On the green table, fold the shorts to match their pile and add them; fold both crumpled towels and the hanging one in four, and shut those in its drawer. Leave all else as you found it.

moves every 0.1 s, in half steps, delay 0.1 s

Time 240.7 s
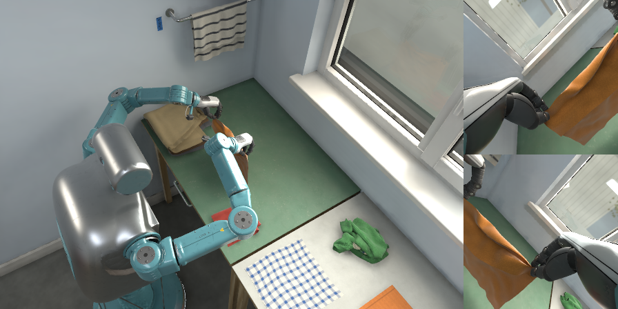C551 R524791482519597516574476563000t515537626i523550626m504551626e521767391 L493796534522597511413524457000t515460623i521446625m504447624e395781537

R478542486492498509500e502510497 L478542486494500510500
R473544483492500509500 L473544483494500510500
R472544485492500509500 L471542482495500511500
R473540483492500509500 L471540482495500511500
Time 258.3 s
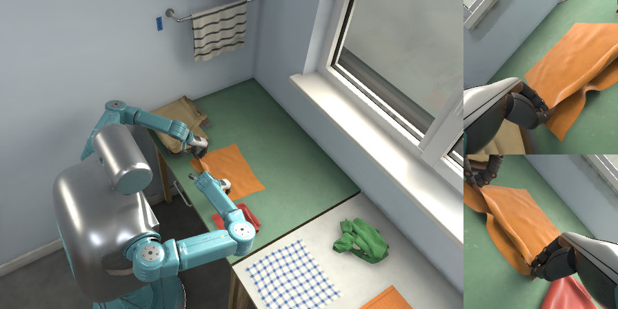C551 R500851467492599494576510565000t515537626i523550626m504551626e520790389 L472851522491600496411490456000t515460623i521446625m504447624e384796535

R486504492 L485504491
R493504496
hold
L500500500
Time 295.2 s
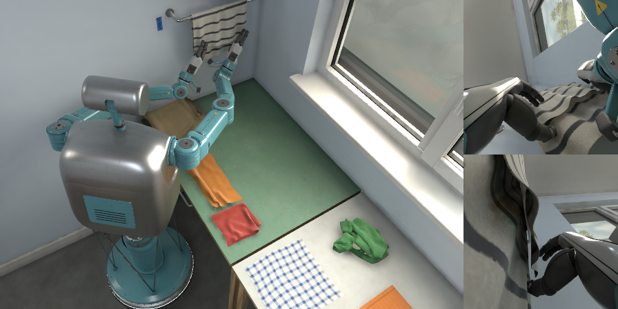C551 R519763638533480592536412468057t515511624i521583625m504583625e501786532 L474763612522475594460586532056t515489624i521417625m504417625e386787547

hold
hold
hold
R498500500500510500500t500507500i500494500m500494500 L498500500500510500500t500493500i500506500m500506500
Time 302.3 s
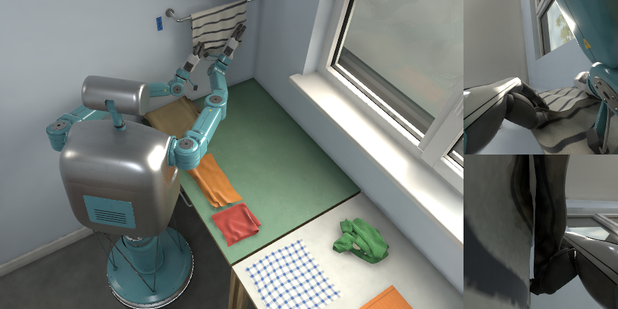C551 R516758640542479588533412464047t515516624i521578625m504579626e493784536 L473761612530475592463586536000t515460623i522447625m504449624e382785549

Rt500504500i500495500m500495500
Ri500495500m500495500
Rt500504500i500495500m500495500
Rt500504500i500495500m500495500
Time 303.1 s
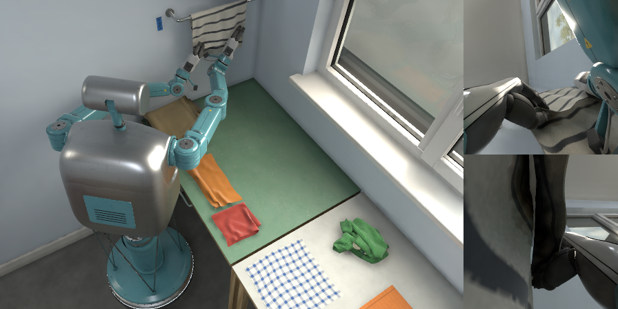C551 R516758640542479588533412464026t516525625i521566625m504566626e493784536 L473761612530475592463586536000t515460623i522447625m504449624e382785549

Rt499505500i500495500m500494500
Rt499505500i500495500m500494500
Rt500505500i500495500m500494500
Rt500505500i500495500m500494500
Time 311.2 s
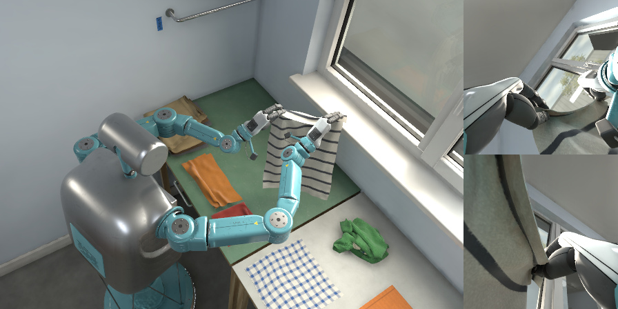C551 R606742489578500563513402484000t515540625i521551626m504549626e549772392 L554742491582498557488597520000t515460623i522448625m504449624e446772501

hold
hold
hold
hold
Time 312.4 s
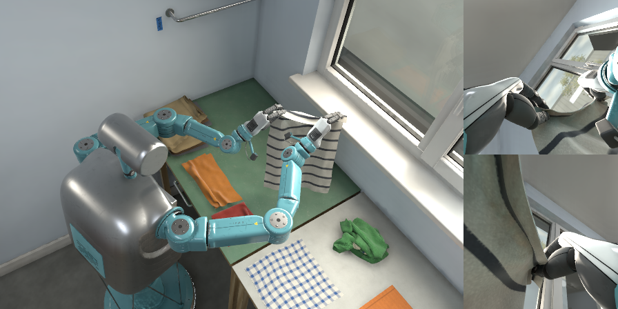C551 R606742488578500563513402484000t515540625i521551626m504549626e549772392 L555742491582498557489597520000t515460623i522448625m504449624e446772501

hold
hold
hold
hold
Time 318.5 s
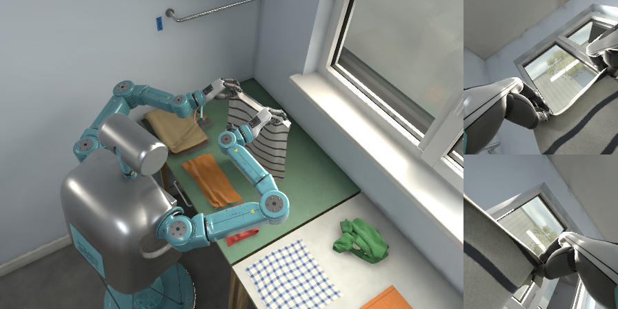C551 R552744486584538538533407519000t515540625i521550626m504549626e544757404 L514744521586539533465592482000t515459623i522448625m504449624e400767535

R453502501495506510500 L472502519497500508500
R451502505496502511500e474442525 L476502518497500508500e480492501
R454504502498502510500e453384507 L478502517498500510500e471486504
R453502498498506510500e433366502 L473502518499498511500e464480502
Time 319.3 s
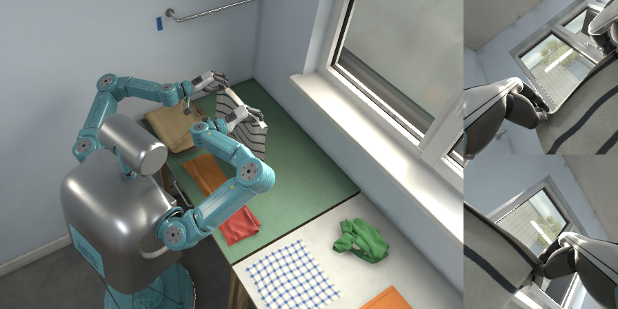C551 R532746486581551531547414519000t515540625i521550626m504549626e525726411 L502746529579552533453586479000t515459623i522448625m504449624e386760536

R476500500498502507500e474476507 L490500506501498504500
L495500504
L500500503500500503500
R500500500
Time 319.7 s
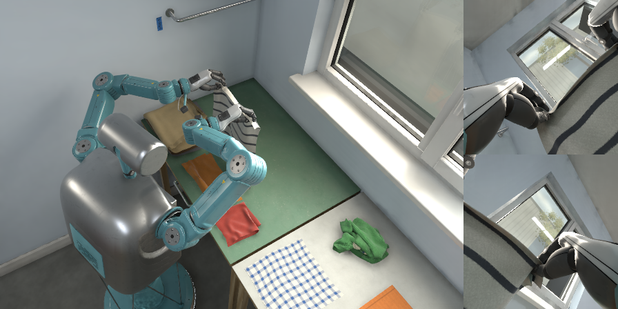C551 R528746486579554529550416519000t515540625i521551626m504549626e521723412 L500746530577554534451584479000t515459623i522448625m504449624e385759536

L500500500
hold
hold
hold
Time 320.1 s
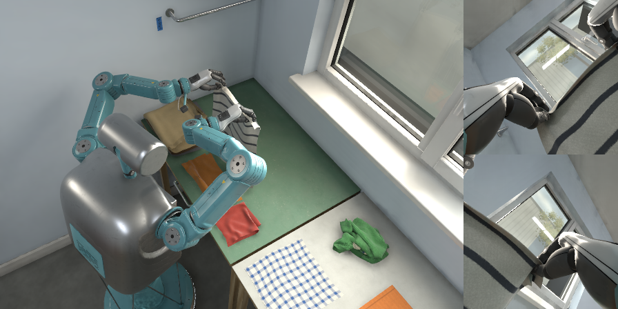C551 R527746486579554529551416519000t515540625i521550626m504549626e521723412 L500746530577554533450584478000t515459623i522448625m504449624e385759536

hold
hold
hold
hold
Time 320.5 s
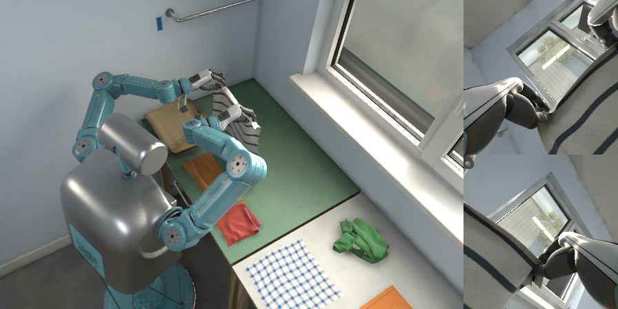C551 R527746486579554529551416519000t515540625i521551626m504549626e521723412 L500746530577554533450584478000t515459623i522448625m504449624e385759536

hold
hold
hold
hold
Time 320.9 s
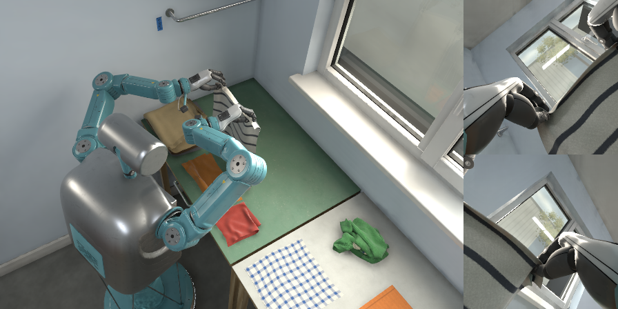C551 R527746486579554529551416519000t515540625i521551626m504549626e521723412 L500746530577554533450584478000t515459623i522448625m504449624e385759536

hold
hold
hold
hold
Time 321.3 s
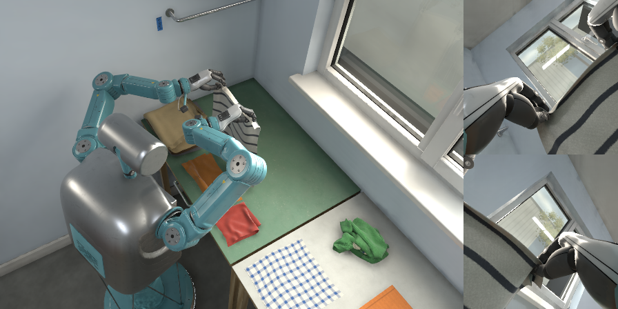C551 R527746486579554529551416519000t515540625i521550626m504549626e521723412 L500746530577554533450584478000t515459623i522448625m504449624e385759536

hold
hold
hold
hold
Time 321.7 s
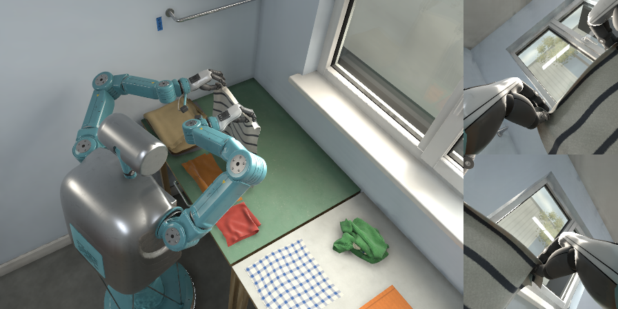C551 R527746486579554529551416519000t515540625i521551626m504549626e521723412 L500746530577554533450584478000t515459623i522448625m504449624e385759536

hold
hold
hold
hold
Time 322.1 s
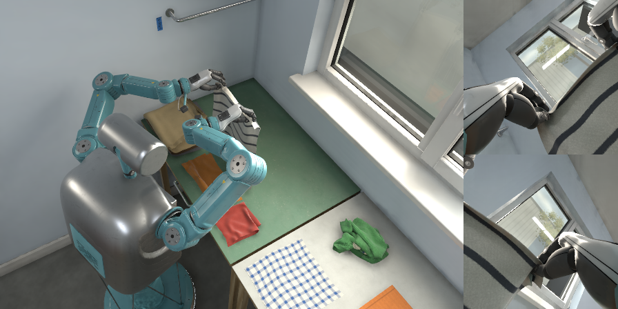C551 R527746486579554529551416519000t515540625i521551626m504549626e521723412 L500746530577554533450584478000t515459623i522448625m504449624e385759536

hold
hold
hold
hold
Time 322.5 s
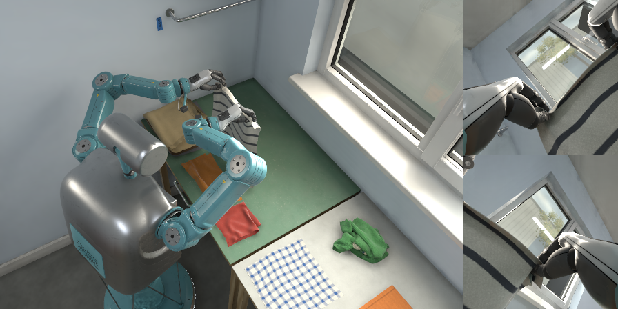C551 R527746486579554529551416519000t515540625i521551626m504549626e521723412 L500746530577554533450584478000t515459623i522448625m504449624e385759536

hold
R504508502500500503500e499498498 L505508503500498500500
R505516503498498504500e499496496 L511516506498496501500
R511522506498496507500e498496494 L516524510498496504500
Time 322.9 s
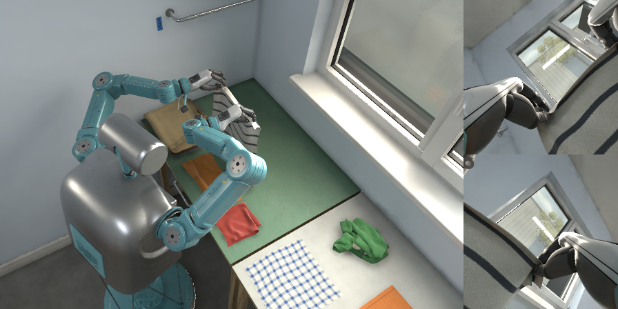C551 R528747486578555529552417519000t515540625i521551626m504549626e521723412 L501747531577554534450584478000t515459623i522448625m504449624e386760536

R515528508497496508500e505504496 L520528511498496504500
R522534510497498508500e511512501 L526534515498496504500
R526536515497500508500 L529536518497496505500
R529536518498500510500 L529536518498496504500
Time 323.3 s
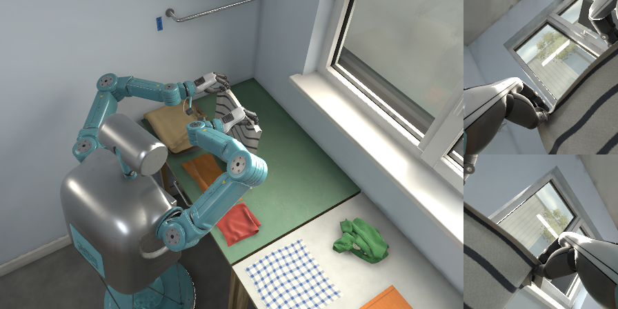C551 R531754488575560529555420522000t515540625i521551626m504549626e523724412 L505754533574557535448582475000t515459623i522448625m504449624e390762536

R531536518498500510500 L527536516498496504500
R533536519497500508500 L529538515498496504500
R533534519497500505500 L529536518498496504500
R533534519497500505500 L529536518500496503500
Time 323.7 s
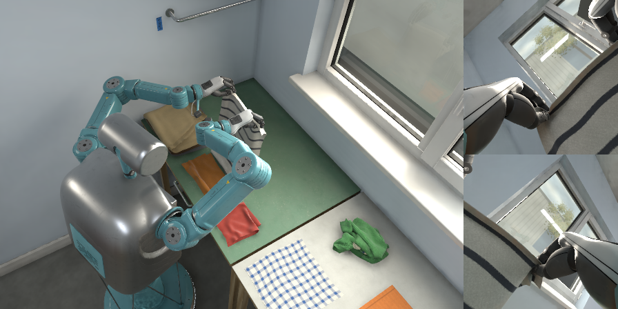C551 R538762492571565528561424524000t515540625i521551626m504549626e527729414 L511762537571560536446580472000t515459623i522448625m504449624e396766535

R531534518498500507500 L529534518500496503500
R531536518498500507500e510518505 L530536516500496503500e524510495
R531536518e508516506 L529536518497496503500
R530534519498498504500 L529534518497496503500
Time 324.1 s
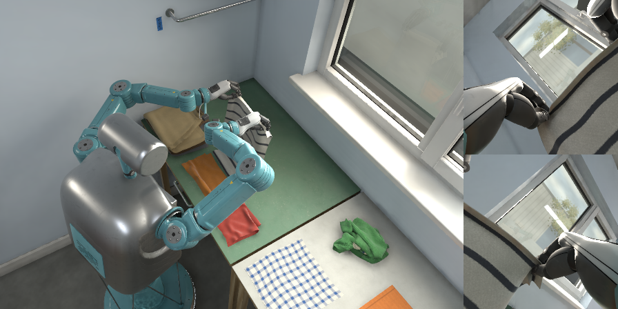C551 R544769497568569526564427525000t515540625i521551626m504549626e529734416 L517769541569562538445578470000t515460623i522448625m504449624e401769535

R530534519498498504500 L529534518500496503500
R531534518498500504500e517530507 L531534518500496503500
R531534518498500504500 L531536518
R531534518 L530536519498496501500
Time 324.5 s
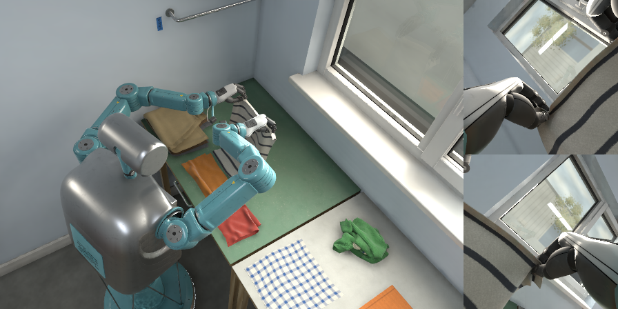C551 R551777501566571525566430526000t515540625i521551626m504549626e532739418 L524777545566564539445577468000t515460623i522448625m504449624e407772533

R531534518500500503500 L529534518498496501500
R531536518500500506500 L530534516498496501500
R531536518 L529534518
R531534518500500503500 L530536519500496500500
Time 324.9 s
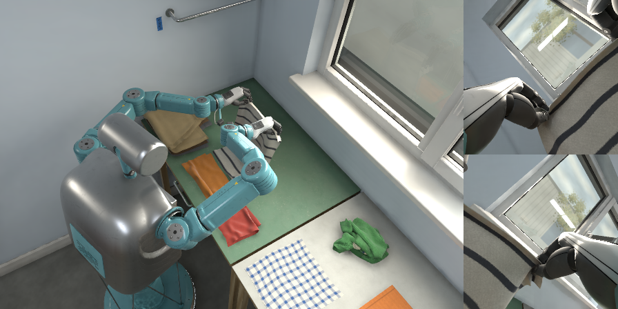C551 R557784505564573525568432527000t515540625i521551626m504549626e533745420 L530784549565565540445576466000t515460623i522448625m504449624e413777530

R530534519 L530534519501496502500
R530536519500498503500e502520511 L531536518
R530536519e501518513 L530536519498498501500
R531536518500500503500 L529536518498496501500
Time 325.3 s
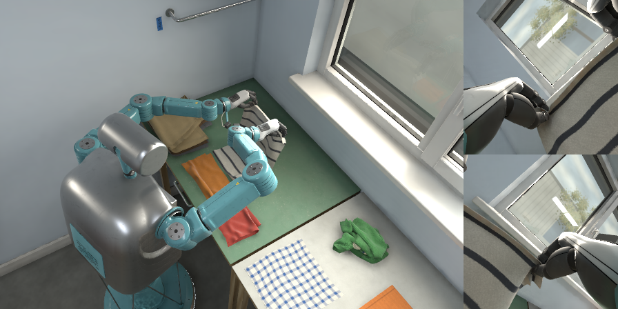C551 R564792509562574525569433527000t515540625i521551626m504549626e533750423 L536792553563566541445575465000t515460623i522448625m504449624e420781526

R531534518 L529534518e533512477
R530534516498500501500 L531534518500498500500e536512471
R529534518498498501500 L531536518500498500500e538516467
R529534518500500503500 L529534518e538518467
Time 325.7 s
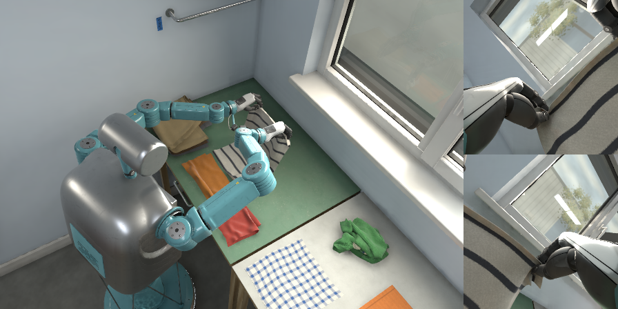C551 R570799513561575524570434528000t515540625i521551626m504549626e533755426 L543799557562566542445575463000t515460623i522448625m504449624e428784521

R526532515500500503500 L524530516502498499500e533518468
R520524511 L519524513e532512470
R515516508 L515518508500498500500e525508473
R508508503 L508510503500498500500e515504484
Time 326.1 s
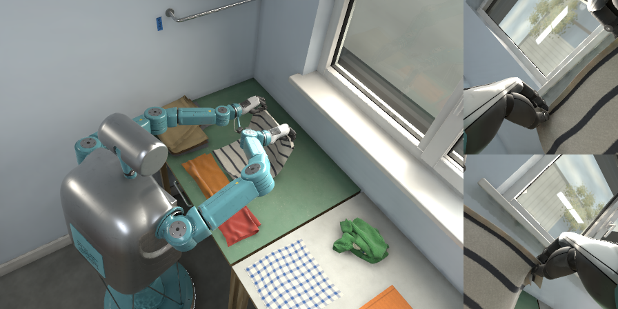C551 R575805516560576524571435528000t515540625i521551626m504549626e533760429 L548805560562566543445575463000t515460623i522448625m504449624e434787514

hold
hold
hold
R500500500
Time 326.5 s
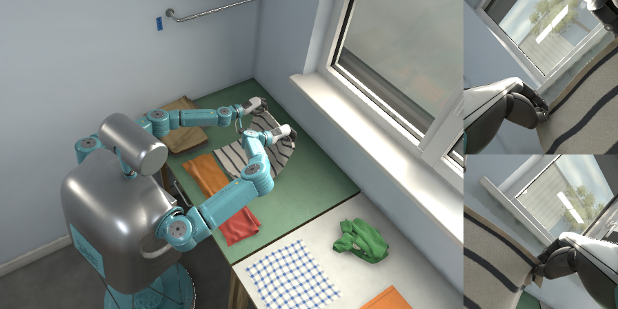C551 R576806516560576524571435528000t515540625i521551626m504549626e533760429 L548806560562566543446575462000t515460623i522448625m504449624e435787514

L500500503
hold
R501500502
hold
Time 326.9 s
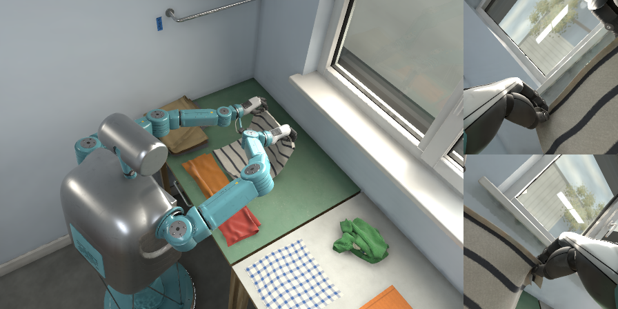C551 R576806516560576524571435528000t515540625i521551626m504549626e533760429 L548806560562566543446575462000t515460623i522448625m504449624e435787514

hold
hold
hold
R493492498 L495492497
R486484493 L488484492
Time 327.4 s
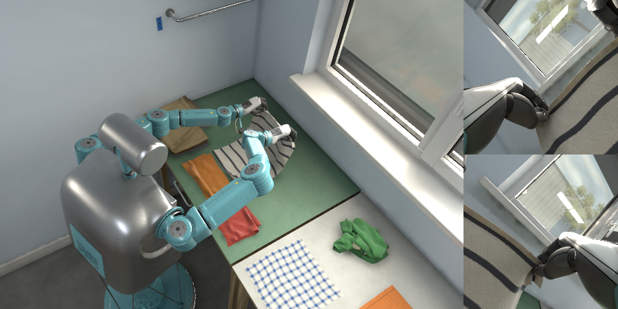C551 R575806516560576524571435528000t515540625i521551626m504549626e533760429 L548806560562566543446575462000t515460623i522448625m504449624e434787514

R481474487502500499500 L480474489500502500500
R476468484 L474468485
R470464481500500497500 L470464484500502500500
R467462481500500497500 L469462482500502500500
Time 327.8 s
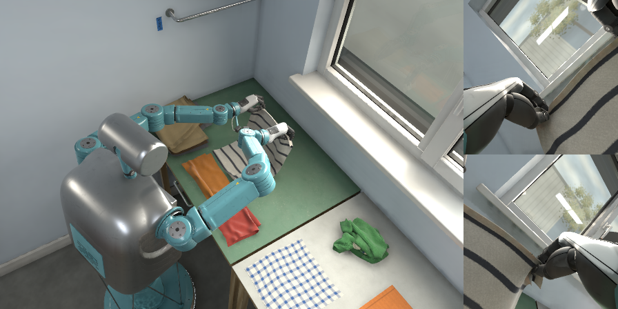C551 R570799513561575524570434528000t515540625i521551626m504549626e534755425 L543799557562566542445575463000t515460623i522448625m504449624e427784521

R467460481500500497500e500468484 L467462481500504500500
R467460481 L467460481
R466462479500500497500 L467462481500502500500
R467462481 L469462482500502500500e467474523
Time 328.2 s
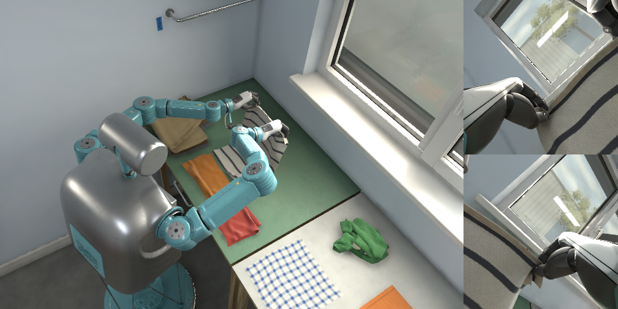C551 R563791509562574525569433528000t515540625i521551626m504549626e534749422 L536791552563566541445575464000t515460623i522448625m504449624e419780527

R469462479e494470487 L469460482500504500500e466472522
R467462481502502499500e492468488 L469462482500504500500e468474518
R466460479e491470489 L467460481502504499500e471478515
R466462479500500497500 L469462479e469478513
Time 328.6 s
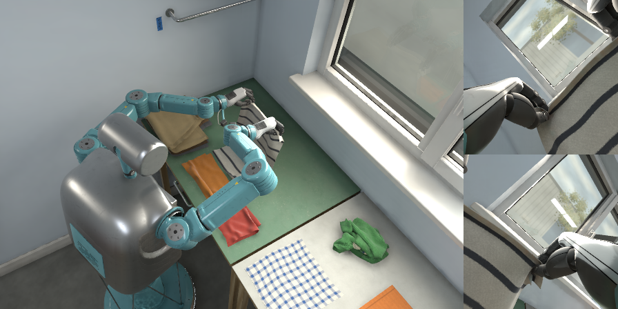C551 R557784505563573525568432527000t515540625i521551626m504549626e533744420 L530784549564565540444576466000t515460623i522448625m504449624e414776530

R467462481500500497500 L469462482499502498500
R467462481500502497500 L469460482500504497500
R466462479 L469462482502504499500
R465462480500500497500 L469462482502504499500
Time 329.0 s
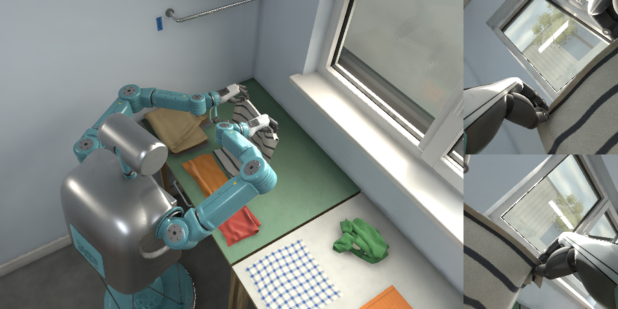C551 R549775500565572525567430526000t515540625i521551626m504549626e531738417 L523775544566564539445577468000t515460623i522448625m504449624e406771533

R466462479 L469462482502504499500
R466462479502502499500 L469464482502504499500
R466462479 L467462481500504497500e473472505
R467462481500502497500 L469462482499504498500e470472505
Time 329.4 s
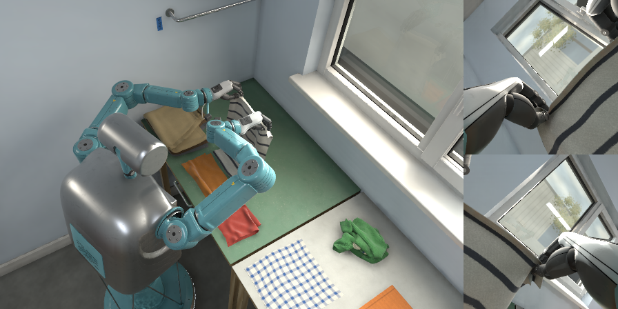C551 R542766496566570526566429525000t515540625i521551626m504549626e529733415 L516766540569562537445578470000t515460623i522448625m504449624e400767535

R466464479e481470493 L469462482500504500500
R465464480e474462491 L469464482502504499500
R466462479500502500500e467458489 L467462481502504499500
R466462479500504500500e471464491 L467462481500506500500
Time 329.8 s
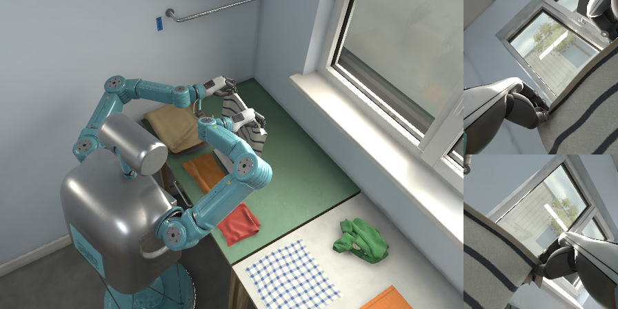C551 R536760492567570525565428525000t515540625i521551626m504549626e526728413 L510760537570562536445579472000t515459623i522448625m504449624e395763535

R466462479500504500500e476474494 L469464482
R465464480500504500500e479476494 L469462482500506500500
R467466481500504500500e478478496 L471466482
R470468481500504500500e472474492 L473468484500504500500
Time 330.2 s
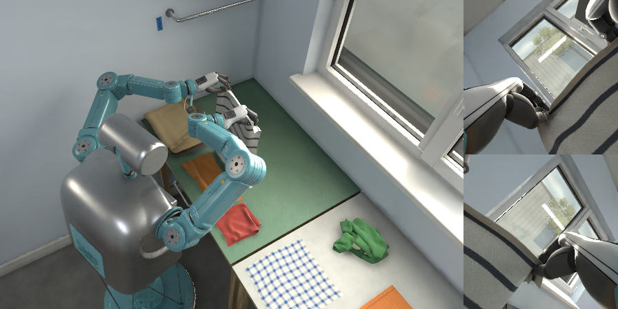C551 R528751487568569523566428522000t515540625i521551626m504549626e519720411 L503751532572562533444579474000t515459623i522448625m504449624e388758535

R477474486500504500500e471474491 L478476487500504503500
R482482489e475478493 L483482493498504501500
R490490495498502501500 L492490497500502500500
hold
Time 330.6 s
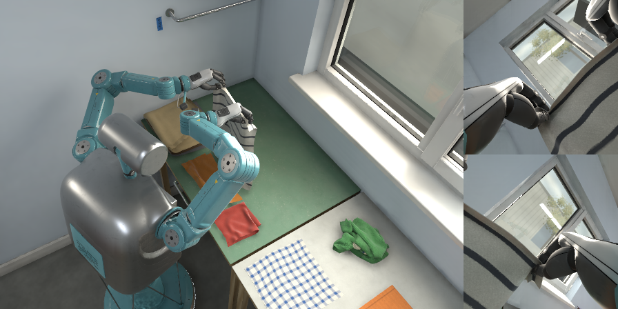C551 R524747484568570522566428521000t515540625i521551626m504549626e515716409 L499747530572562531443578475000t515459623i522448625m504449624e384755535

hold
hold
hold
hold
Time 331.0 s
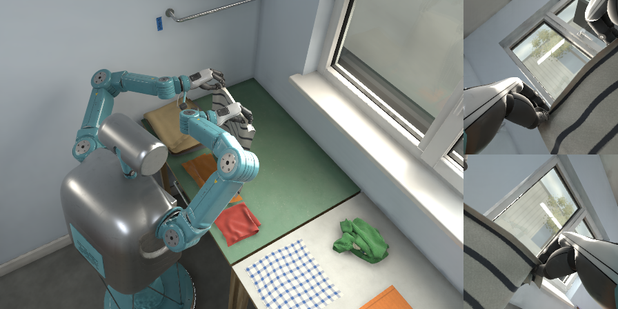C551 R524747484568570521566428521000t515540625i521551626m504549626e515716409 L499747530572562531443578475000t515459623i522448625m504449624e385755535

hold
L501498502
hold
hold
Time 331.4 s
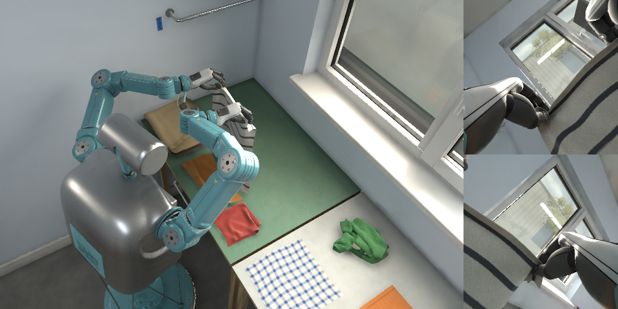C551 R524747484568570521566428521000t515540625i521551626m504549626e515716409 L500747530572562531443578475000t515459623i522448625m504449624e385755535

hold
hold
hold
hold
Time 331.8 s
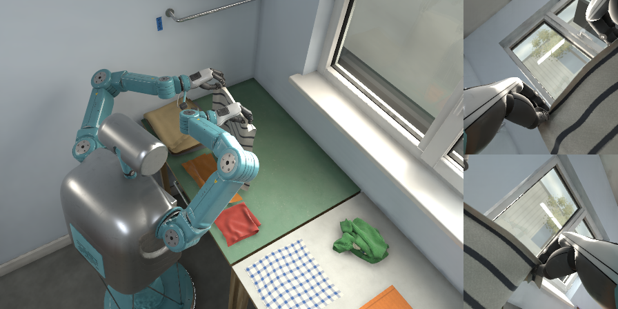C551 R524747484568570521566428521000t515540625i521551626m504549626e515716409 L500746530572562531443578475000t515459623i522448625m504449624e385755535

hold
hold
hold
hold
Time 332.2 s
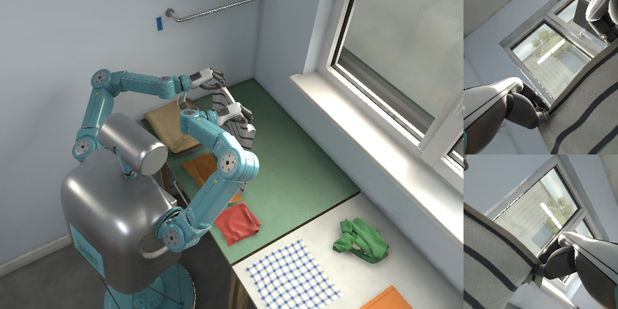C551 R524747484568570521566428521000t515540625i521551626m504549626e515716409 L500747530572562531443578475000t515459623i522448625m504449624e385755535

hold
hold
hold
hold
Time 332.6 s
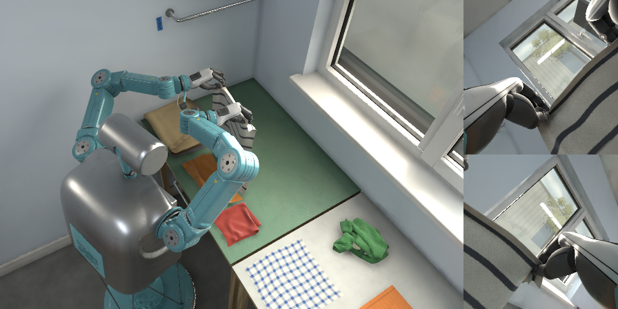C551 R524747484568570521566428521000t515540625i521551626m504549626e515716409 L500747530572562531443578475000t515459623i522448625m504449624e385755535

hold
hold
hold
hold
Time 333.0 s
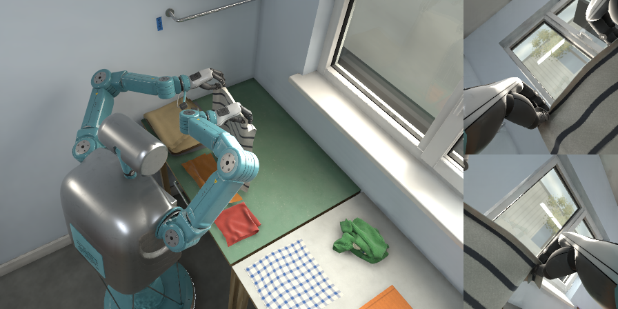C551 R524747484568570521566428521000t515540625i521551626m504549626e515716409 L500747530572562531443578475000t515459623i522448625m504449624e385755535

hold
hold
hold
hold
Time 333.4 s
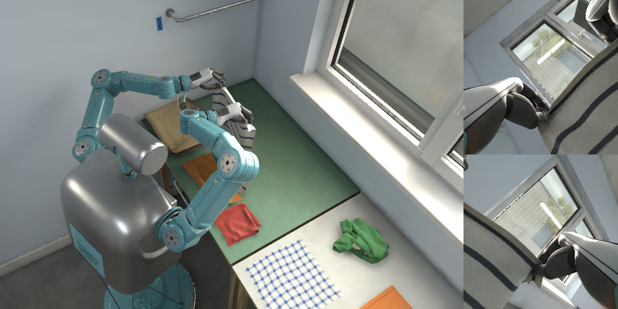C551 R524747484568570521566428521000t515540625i521551626m504549626e515716409 L500747530572562531443578475000t515459623i522448625m504449624e385755535

hold
hold
hold
hold
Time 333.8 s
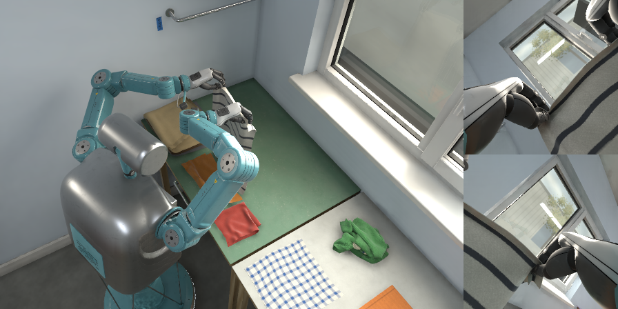C551 R524747484568570521566428521000t515540625i521551626m504549626e515716409 L500747530572562531443578475000t515459623i522448625m504449624e385755535

hold
hold
hold
hold
